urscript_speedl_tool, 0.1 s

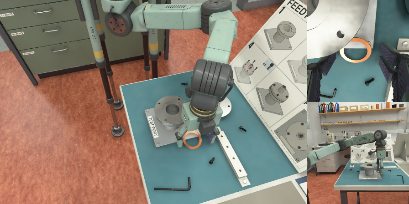R 109 570 321, 0 100 0, 97 0 26, 78. Base. Camera 591, -1 78 63, 100 2 0

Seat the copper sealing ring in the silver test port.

speedl(in_tool([0.000, 0.000, 0.000, 0.00, 0.00, 0.00]), a=5)
rq_move(148)
set_base([0.000, 0.000, 0.00])
